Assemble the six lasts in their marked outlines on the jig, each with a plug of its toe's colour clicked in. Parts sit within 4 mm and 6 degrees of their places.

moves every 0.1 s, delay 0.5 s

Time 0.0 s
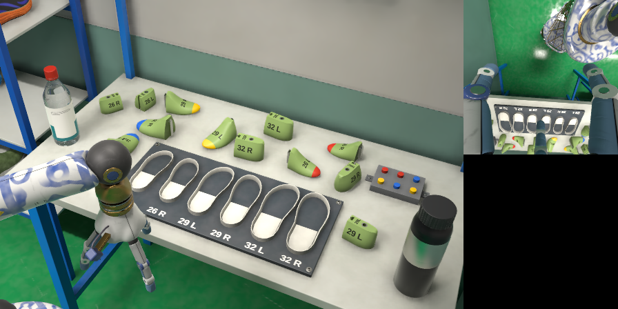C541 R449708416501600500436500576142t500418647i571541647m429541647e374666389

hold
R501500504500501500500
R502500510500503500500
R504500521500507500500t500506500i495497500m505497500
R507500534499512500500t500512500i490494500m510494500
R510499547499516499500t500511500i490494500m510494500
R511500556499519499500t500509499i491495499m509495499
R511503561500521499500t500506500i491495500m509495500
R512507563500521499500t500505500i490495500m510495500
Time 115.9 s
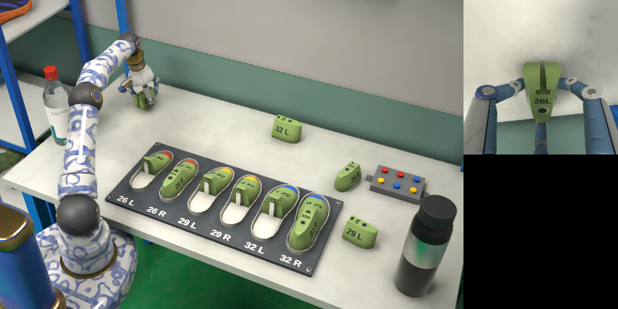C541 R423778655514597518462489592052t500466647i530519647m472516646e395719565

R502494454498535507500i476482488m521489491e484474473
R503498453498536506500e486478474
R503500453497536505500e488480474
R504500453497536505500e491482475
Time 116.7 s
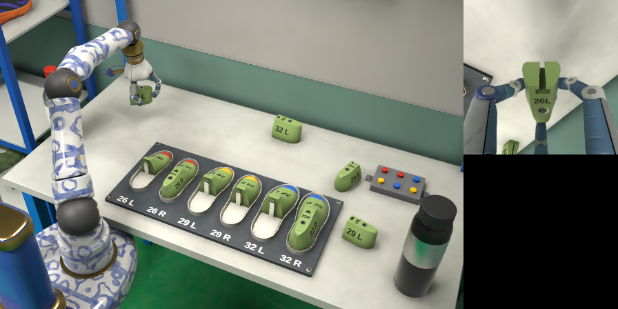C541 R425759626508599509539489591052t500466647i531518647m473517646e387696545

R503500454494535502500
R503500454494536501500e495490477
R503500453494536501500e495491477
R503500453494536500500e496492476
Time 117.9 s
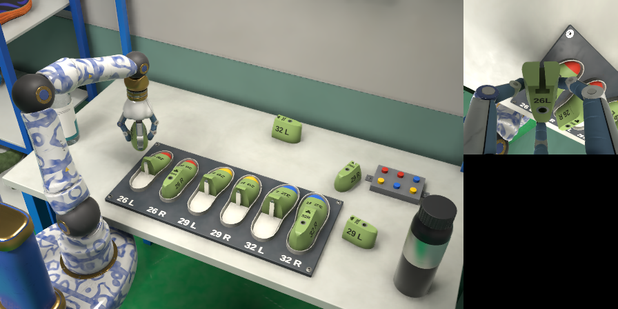C541 R429759569495599490595501468052t500466647i531518647m473517646e381679513

hold
R501500498
hold
hold
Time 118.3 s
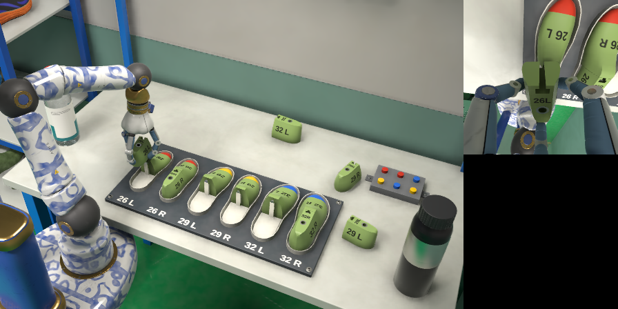C541 R430759550491598483566493426052t500466647i531518647m473517646e371682513

R499503500501501498500
R499506500502502497500
R499507500502501498500t501520493i475482488m518489493
R500506500
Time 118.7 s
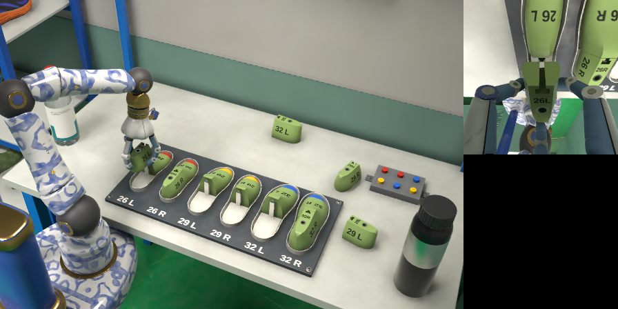C541 R430759545490598481558490419052t500466647i531518647m473516646e369684514

R501505500e502499498
R501503502e504498499
R501501503
R501501503499500500500
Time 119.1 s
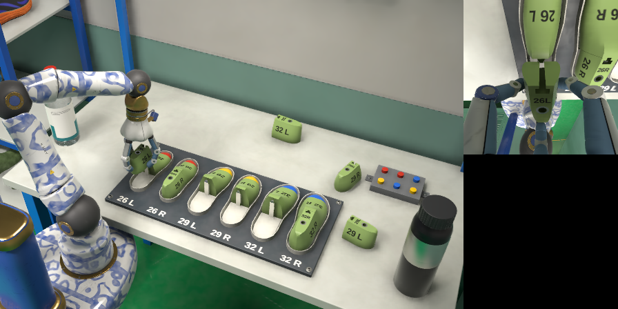C541 R430761545492598482557490418052t500466647i531518647m473516646e367685514

R501502502
R501503501499500501500
R501504500499500501500
R501504500
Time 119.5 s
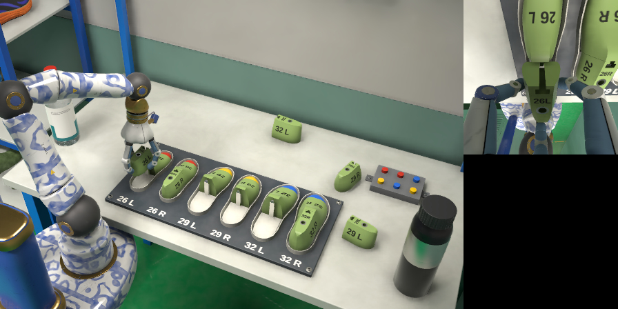C541 R430763546493598483557490418052t500466647i531518647m472517646e367684514

R500504501
hold
hold
R501500500
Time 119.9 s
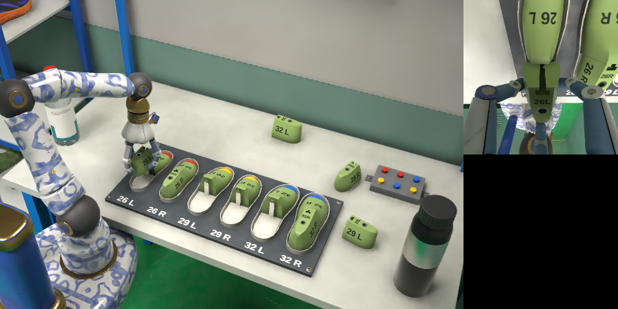C541 R430764546492598482557490418052t500466647i531519647m472517646e369684515

R501500500499500500500t501523491i471479485m521487491
R501503501497500501500t501525490i469478483m523486490
R501507501496500502500t501525490i469478482m524486489
R501511501496500503500t501524490
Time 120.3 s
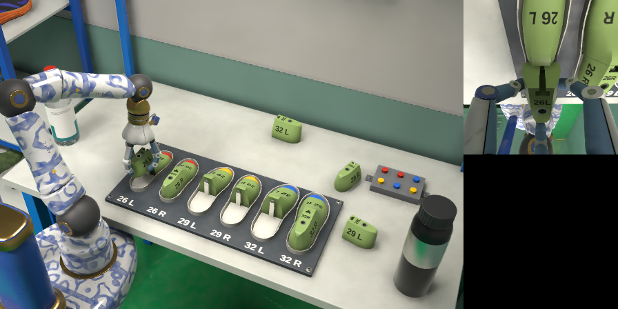C541 R430765546492598482557490418052t500466647i530519646m472516646e369684515

R501513500496500503500t501524490i472478484
R501514500t501524491i472478485
R501514500498500500500e507500505
R501512500499500500500e505500504
R501510501e504501505
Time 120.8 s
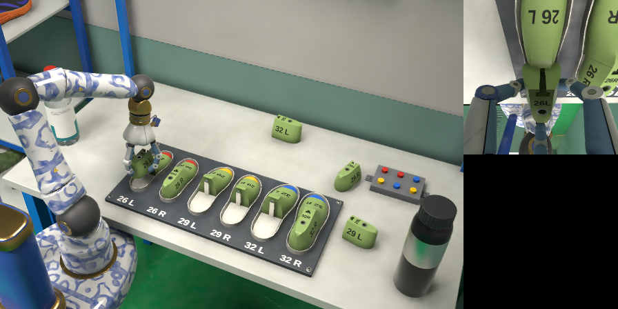C541 R430767546490597478557488419052t500466646i530519646m471516646e371684517

R500507501
R501505500
hold
hold
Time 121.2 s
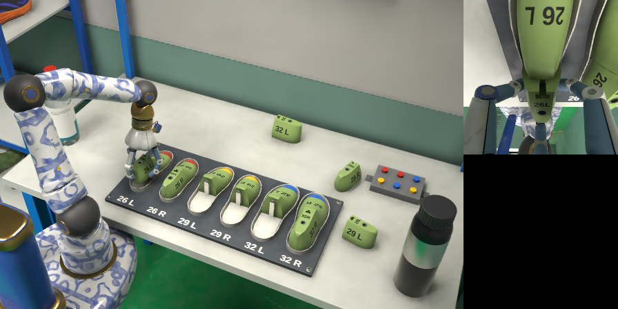C541 R430771546489596475558486420052t500466646i530519646m471516647e374684519

Rt501524491i473477485m525487489
hold
Rt501518494i478484490m519490493
R500500501t500506498i492494498m507496498
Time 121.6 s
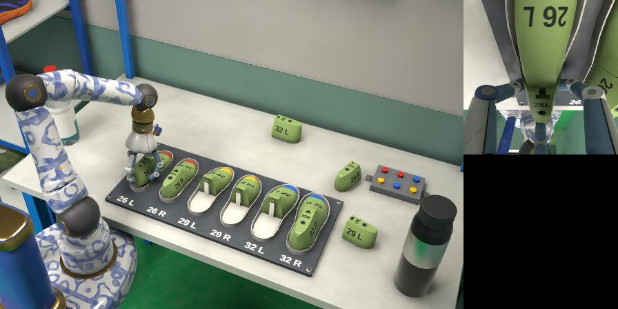C541 R430774546489596476558487420052t500466646i529519646m471516647e375684520

R500499500500500500500t500499500i500500501m499500500
R501498500t500499500i501500500m499500500
R501495500t500498500i501500500m499501500
R500487500i501500500m499501500
R499479500501500499500t500499500i501500500
R497474500511501494500m500501499e468506484
R495471500522501489500i499500500e447515475
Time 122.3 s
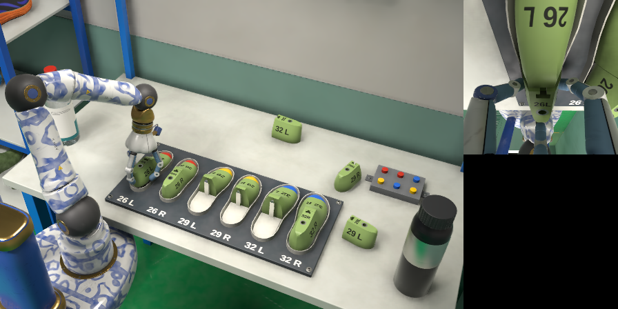C541 R430774546489596476558487420055t500465646i531520647m469517647e375684520

R490478505520500490500i500499500m498501500e455515476
R487490511510499496500m498501500
R490500514t500499500
R491503511i501499500
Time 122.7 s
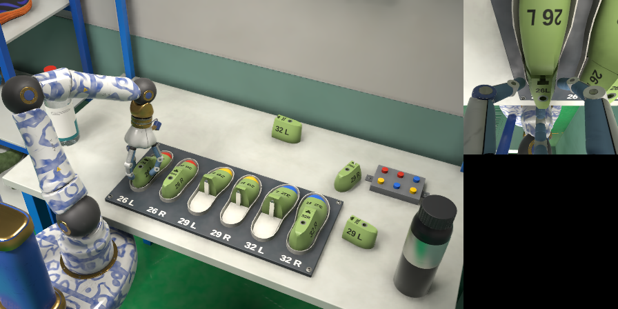C541 R431768546490597478558488419058t500463646i532521647m468518647e373683518

R494506506
R498509503
R500509500
R500508499
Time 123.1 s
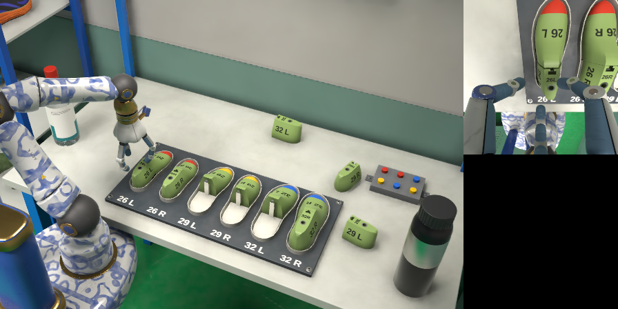C541 R427761550500600500557500418059t500463646i532520647m467519647e357688510

R500506499
hold
hold
R502496506500497500500i501502502
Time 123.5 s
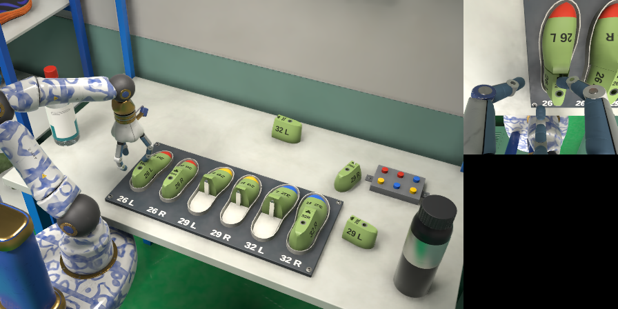C541 R425763552500600500557500418060t500462646i533519646m467519647e356689510

R507488515500494498500t500496500i504504502m498501500
R514487529501487497500t500491500i508505501m493504500
R519491541501481496500t500488501i510506500m490506500e533485509
R524496552501476495500e541485515
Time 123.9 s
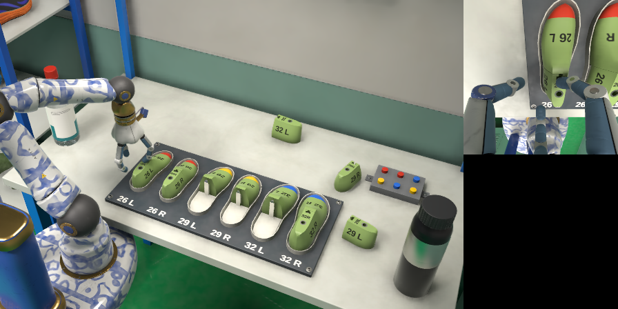C541 R425764552502600500557499418059t500462646i532518645m467519647e356689511

R527498559502473494500t500495500i505502499e541491524
R527499562502471494500e534501534
R527499563501471493500
R528500563500471492500
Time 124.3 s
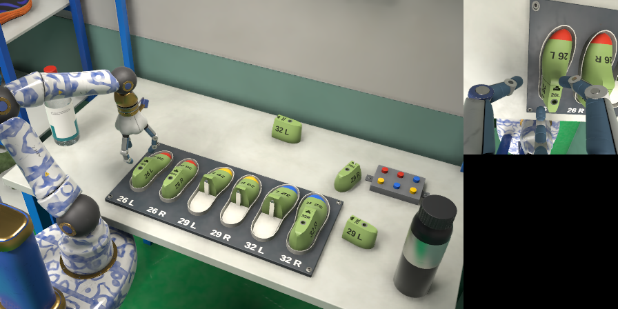C541 R429761561505600501568497427070t500456646i537522647m463521647e359688512

R528500563500471492500
R528500563499471492500
R527500562499472492500e526530543
R527501562498472492500e530534542
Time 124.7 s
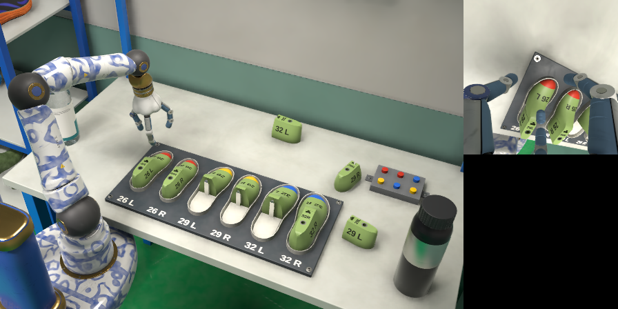C541 R439760585511599504590491458084t500450647i544525646m457525647e375685523

R527501562498472491500e536537539
R526501557497474492500e541540534
R523501550497477493500
R516501535498484495500
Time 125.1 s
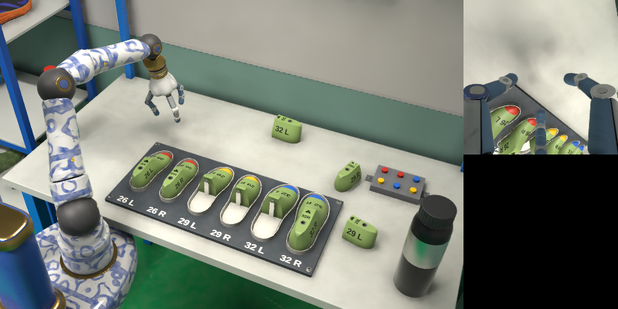C541 R451760612520598508598480498085t500449647i544525646m457525647e386693542

R510501522500490496500
R504500511501495498500
hold
hold
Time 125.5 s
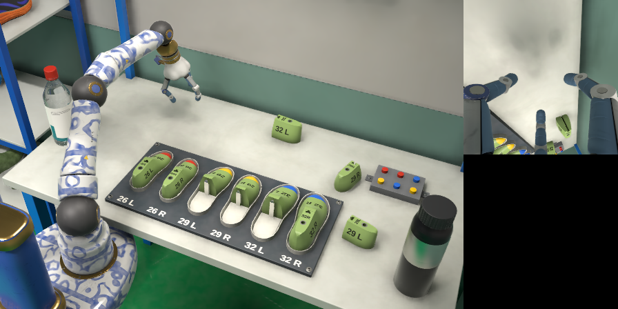C541 R461760636527596511589471535085t500449647i544525646m457525647e401709559

R500500500
hold
B500495500
B500487500
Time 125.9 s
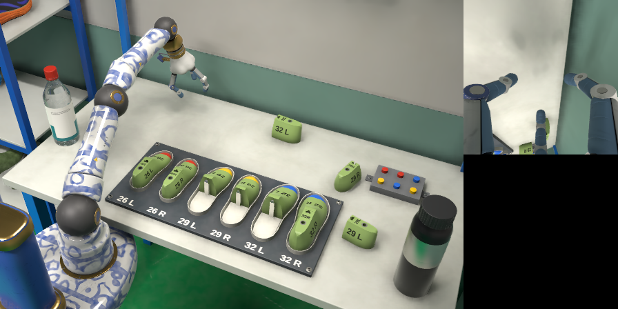C541 R465760644530595514583467546085t500449647i544525646m457525647e413721564

B500478500
B501469500
B501461500
B501453500
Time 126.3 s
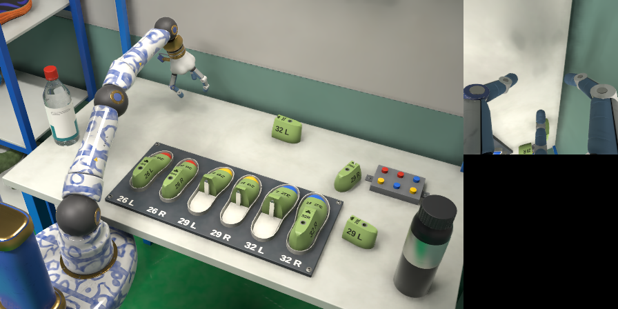C541 R465760645530594514582467546085t500449647i544525646m457525647e413720564

B500447500
B500442500
B501439500
B501436500
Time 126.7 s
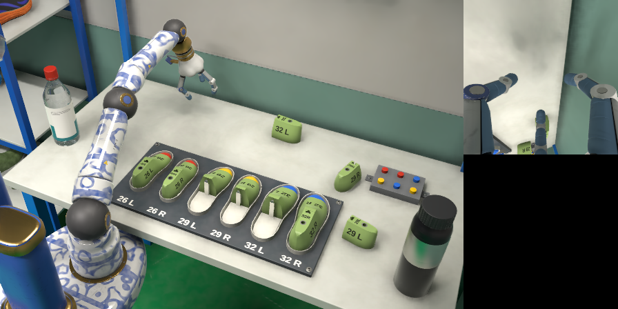C541 R474760641530594514582467546085t500449647i544525646m457525647e421720561

R501500500 B501436500
B501436500
B501437500
B500441500
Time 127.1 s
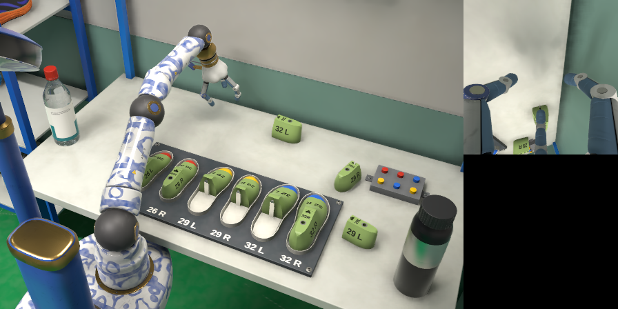C541 R495760631530594514582467546085t500449647i544525646m457525647e440720552

B500446500
B501452500
B501458500
B500466500
